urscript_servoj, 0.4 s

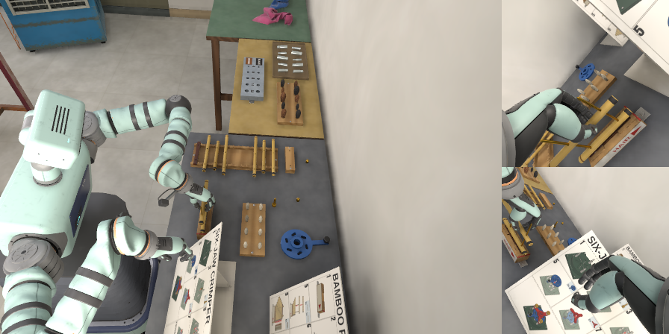R joints 114 93 -64 134 119 -94 89, 448 -203 238, 0 0 -100, 98 19 0, 19, tips 12 24 104, 18 55 105, 3 56 105. L joints 102 44 -68 119 98 -117 128, 499 17 119, 1 3 -100, -100 8 0, 9, tips 12 -28 104, 17 -50 105, 3 -50 105. Torso joints 138. Base. Camera 594 -561 1063, 6 62 -78, 100 -3 5
servoj([1.9853, 1.6212, -1.1128, 2.3343, 2.0780, -1.6320, 1.5474]) # right
rq_move(195) # right
set_thumb([0.012, 0.024, 0.104]) # right
set_index([0.018, 0.055, 0.105]) # right
set_middle([0.003, 0.056, 0.105]) # right
servoj([1.7836, 0.7690, -1.1841, 2.0687, 1.7038, -2.0358, 2.2340]) # left
rq_move(226) # left
set_thumb([0.012, -0.028, 0.104]) # left
set_index([0.017, -0.050, 0.105]) # left
set_middle([0.003, -0.050, 0.105]) # left
set_torso([0.138])
set_base([0.000, 0.000, 0.0000])

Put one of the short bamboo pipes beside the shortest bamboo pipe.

rq_move(194) # right
set_middle([0.003, 0.055, 0.105]) # right
servoj([1.6931, 0.7435, -1.2296, 2.0791, 1.5691, -1.9992, 2.2384]) # left
rq_move(255) # left
set_thumb([0.013, -0.037, 0.102]) # left
set_index([0.017, -0.045, 0.104]) # left
set_middle([0.004, -0.047, 0.104]) # left
